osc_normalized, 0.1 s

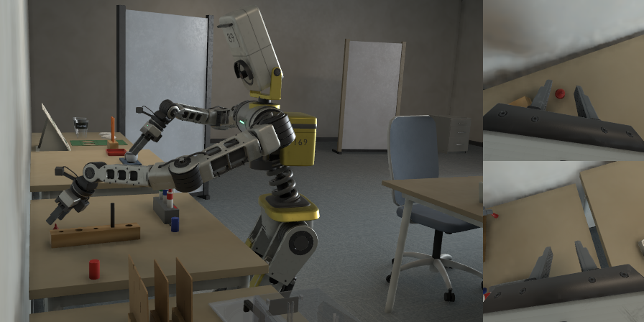R 467 -321 201, 63 11 -77, 17 -99 0, 44. L 698 83 57, 61 -28 -75, -42 -91 0, 44. Base. Camera 447 1745 547, -19 -97 -18, -98 18 4

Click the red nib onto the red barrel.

[0.000, 0.000, 0.000, 0.000, 0.000, 0.000, 0.20, 0.000, 0.002, -0.049, 0.000, 0.000, 0.000, 0.20, 0.000, 0.000, 0.000]
